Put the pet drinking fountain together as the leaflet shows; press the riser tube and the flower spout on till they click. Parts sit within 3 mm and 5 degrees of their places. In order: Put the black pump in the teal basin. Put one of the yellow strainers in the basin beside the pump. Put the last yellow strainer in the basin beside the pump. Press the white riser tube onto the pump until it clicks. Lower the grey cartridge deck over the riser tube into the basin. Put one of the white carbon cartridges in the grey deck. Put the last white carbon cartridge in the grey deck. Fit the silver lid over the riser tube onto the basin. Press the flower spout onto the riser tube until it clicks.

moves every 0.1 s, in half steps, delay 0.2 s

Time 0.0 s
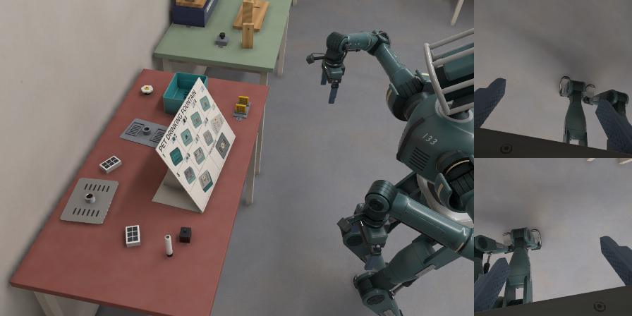C544 R594765610500600500489499599110e646736658 L591764430501600500489500599110e656719395

hold
R500496500 L500496500
R500484500e500484500 L500484500e500484500
R500468500e500468500 L500468500e500466500
R500456500e500456500 L500456500e500456500
R500448500e498452500 L500448500e500454500
R500446500e498450500 L500446500e500454502
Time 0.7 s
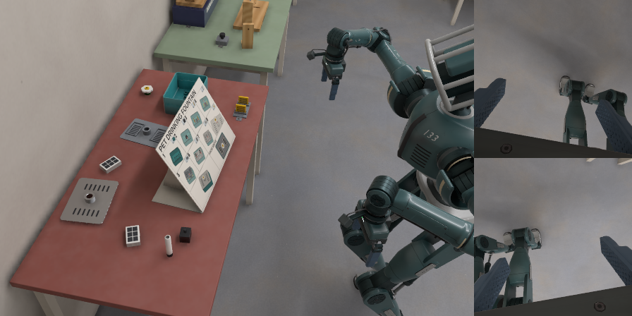C544 R594759610500600501489499599110e646730658 L591757430501600500489500599110e656713395

R500458500e500458500 L500456500e500460500
R500460500e500462500 L500462500e500460500
R500462500e500462500 L500462500e500460500
R500462500e500460500 L500460500e500460500
R500462500e500460500 L500462500e500462500
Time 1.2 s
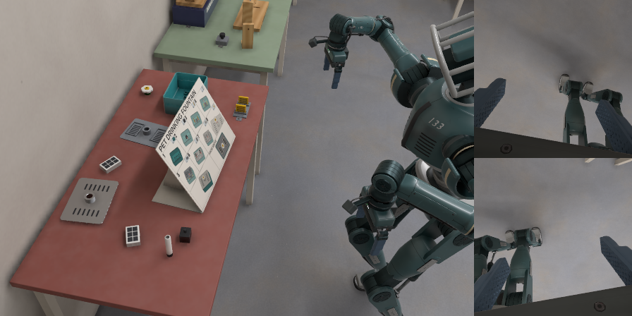C544 R593747610500600500489499599110e646720658 L591746430501600500489500599110e656704395

R500464500e500464500 L500466500e500464500
R500476500e502470500 L500476500e500468498
R500492500e504484502 Le500482498
hold
hold
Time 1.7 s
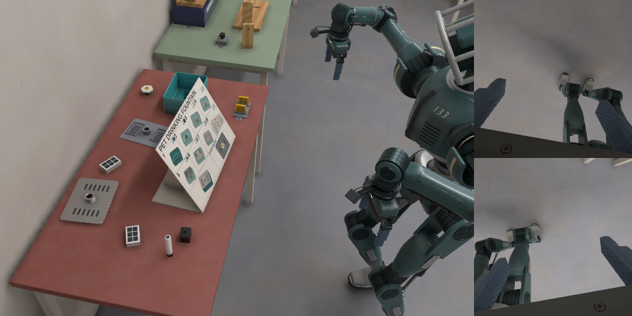C544 R594739610500600501489499599110e646710658 L591737430501600500489500599110e656693395

hold
hold
R500498500 B501500500
B505499502
B514497504
B524494507
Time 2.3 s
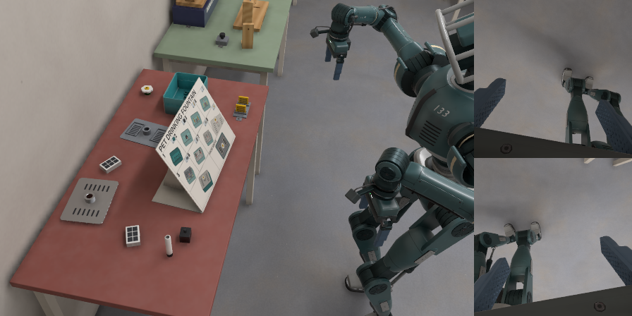C544 R593739610500600500489499599110e645710658 L591737430500600500489500599110e656693395

B533492510
B541491513
B548490515
B555488517
B560487518
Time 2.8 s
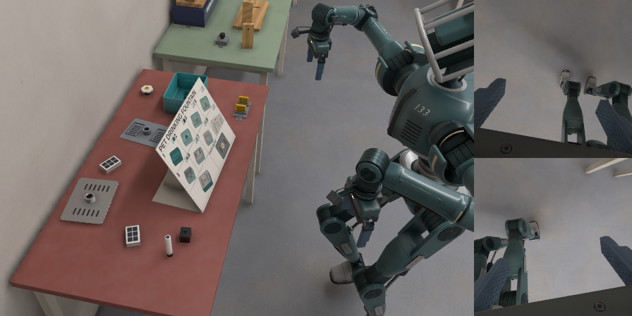C544 R570739608499600500484499599110e620710658 L576737429500600500485500599110e642693396

B563486519
B566486520
B566486521
B566486521
B565486520
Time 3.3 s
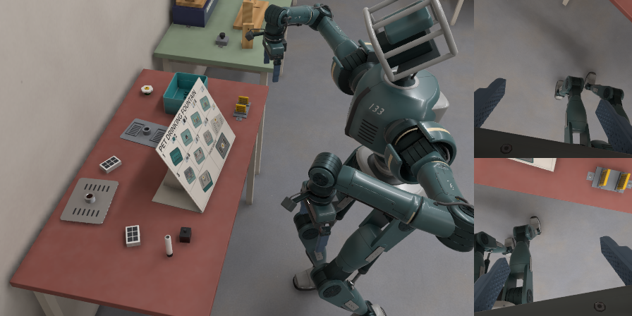C544 R528739603500600500477499597110e575710656 L547737424501600500477500597110e616693397

B562487519
B557488518
B551489516
B544490514
B537492511
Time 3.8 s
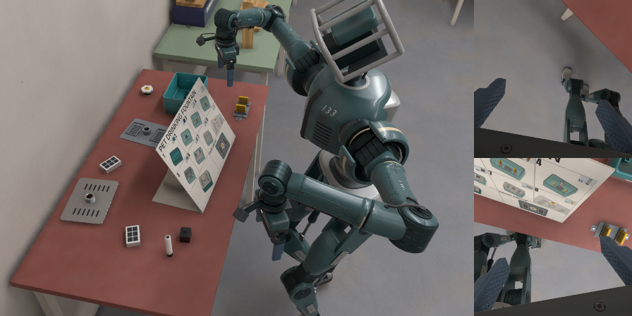C544 R490739595500600500470499595110e532710651 L521737418501600500471500596110e592693396

B529494509
B520495506
B510497503
hold
hold
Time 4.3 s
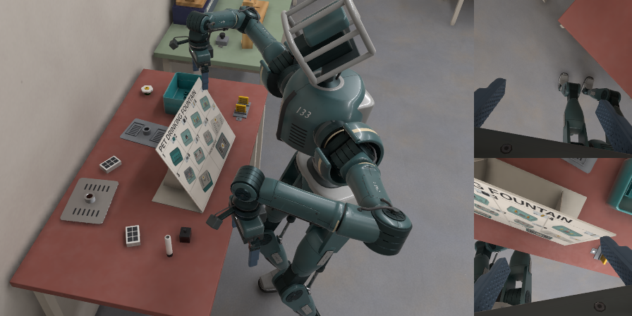C544 R473739591500600501467499595110e514710649 L510737415501600500468500595110e581693395

hold
hold
hold
hold
hold
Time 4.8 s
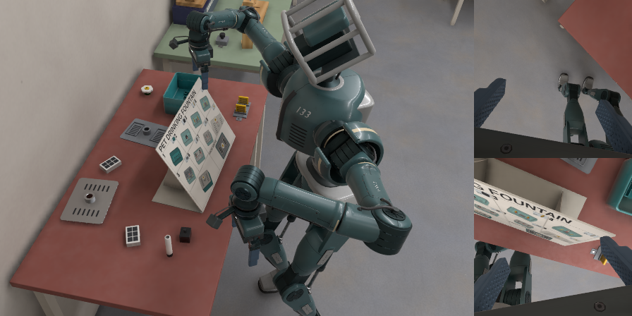C544 R474739591500600500467499595110e515710649 L511737415501600500468500595110e581693395

R505512476500512500460
R508524448500526500460
R511536420500540500460
R514546403500550500460
R515552393500556500468e436430447
R513552390500558500500e427428427
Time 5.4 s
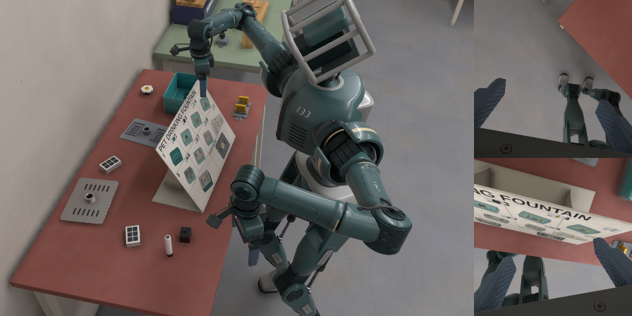C544 R475744581500600501485499599091e510704646 L511737415501600500468500595110e581693395

R513552388498558500500e424436413
R511552386498556502500e420450397
R507552388498556502500e425462385
R503552388498556500500e433472377
R501554388498558500500e441486373
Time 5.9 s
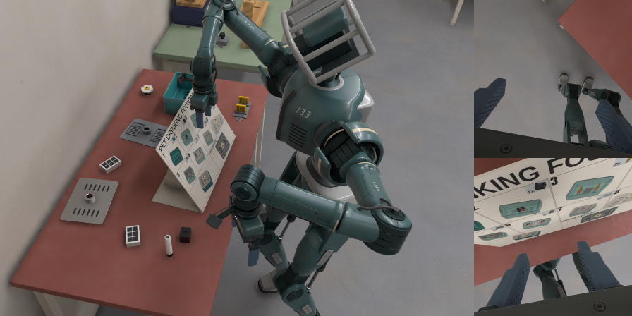C544 R480758552500600502537499593059e490687624 L511737415501600500468500595110e581693395

R497554388498558502500e451500372
R491552386496558502500e461514374
R485552387496556500500e473522379
R479552391498556500500
R472552393498558500500
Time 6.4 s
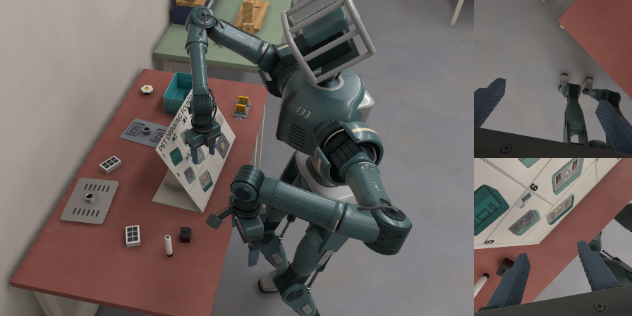C544 R479774519500600501582499557059e474685582 L511737415501600500468500595110e581693395

R468552393498558502500
R464554394500558502500
R464556398500556500500
R468558409498552500500
R475554431498544502500
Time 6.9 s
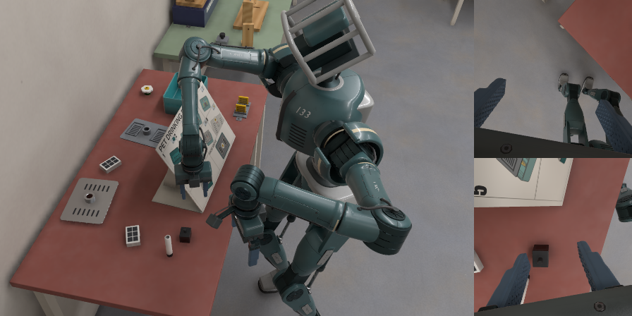C544 R472789490501600501600499507059e473699553 L511737415501600500468500595110e581693395

R484542457498532502500
R491522482
R494508496500504502500
R496500500
hold
